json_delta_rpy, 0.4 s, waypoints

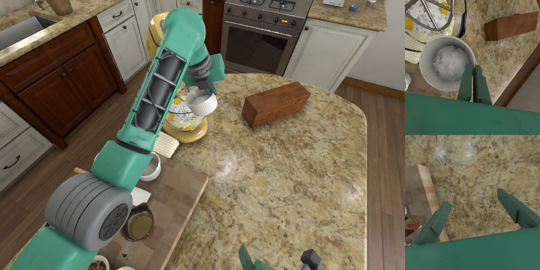R 343 -96 1086, 38 16 -91, 3 -99 -16, 104. L 692 205 1221, 35 -17 -92, 35 -89 30, 6. Base. Camera 265 32 1639, 52 26 -82, 45 -89 0

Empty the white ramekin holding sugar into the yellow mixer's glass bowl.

{"right": {"position": {"x": 0.3, "y": 0.1, "z": 0.0}, "rotation": {"roll": 0.0, "pitch": 0.1, "yaw": 0.0}}, "left": {"position": {"x": 17.5, "y": 12.2, "z": 3.4}, "rotation": {"roll": -4.3, "pitch": -0.8, "yaw": -0.2}, "grip": 0.00}}
